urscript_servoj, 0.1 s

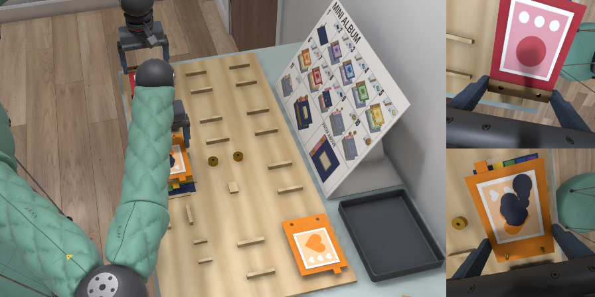R joints 92 71 -82 138 -83 96 -13, 516 -299 62, 0 0 -100, -99 16 0, 99. L joints 98 29 -85 123 -80 93 -5, 561 -27 96, 0 0 -100, -99 16 0, 100. Torso joints 456. Camera 290 -1255 1065, 25 64 -72, 92 -39 -2
servoj([1.6069, 1.2339, -1.4346, 2.4019, -1.4399, 1.6747, -0.2309]) # right
rq_move(26) # right
servoj([1.7017, 0.5117, -1.4873, 2.1522, -1.4008, 1.6302, -0.0820]) # left
rq_move(24) # left
set_torso([0.456])

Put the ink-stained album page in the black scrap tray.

servoj([1.6766, 1.2358, -1.4544, 2.3863, -1.3905, 1.6903, -0.1734]) # right
rq_move(49) # right
servoj([1.7065, 0.5114, -1.4826, 2.1502, -1.3937, 1.6333, -0.0827]) # left
rq_move(47) # left
set_torso([0.451])
